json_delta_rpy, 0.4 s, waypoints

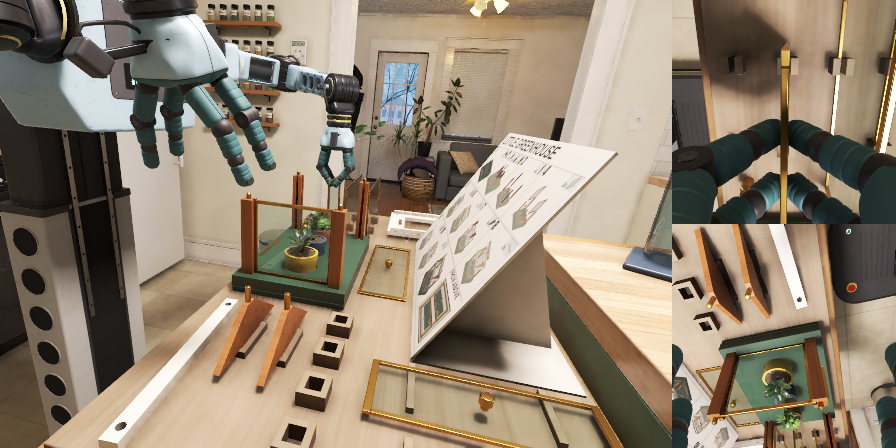R 371 -249 238, 7 30 -95, -97 24 0, 112, tips 19 -66 131, 19 66 131, -19 66 131, -19 -66 131. L 398 287 125, 0 0 -100, 100 0 0, 0, tips 19 7 130, 19 -6 131, -19 -6 131, -19 7 131. Base. Camera 591 -596 295, -19 93 -30, 97 22 7

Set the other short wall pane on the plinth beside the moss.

{"right": {"position": {"x": -0.1, "y": -0.3, "z": 0.0}, "thumb": {"thumb_x": 0.0, "thumb_y": -0.6, "thumb_z": 0.3}, "index": {"index_x": 0.0, "index_y": 0.3, "index_z": 0.6}, "middle": {"middle_x": 0.0, "middle_y": -0.1, "middle_z": 0.1}, "ring": {"ring_x": 0.0, "ring_y": 0.1, "ring_z": 0.1}}, "left": {"position": {"x": 0.0, "y": -3.9, "z": 48.5}, "rotation": {"roll": 0.0, "pitch": 0.1, "yaw": -5.8}, "thumb": {"thumb_x": 0.0, "thumb_y": -22.9, "thumb_z": -13.9}, "index": {"index_x": 0.0, "index_y": 35.1, "index_z": -27.2}, "middle": {"middle_x": 0.0, "middle_y": 35.1, "middle_z": -27.2}, "ring": {"ring_x": 0.0, "ring_y": -34.2, "ring_z": -26.4}}, "base": {"forward": 0.1, "left": 0.1, "turn_left": 0.0}}
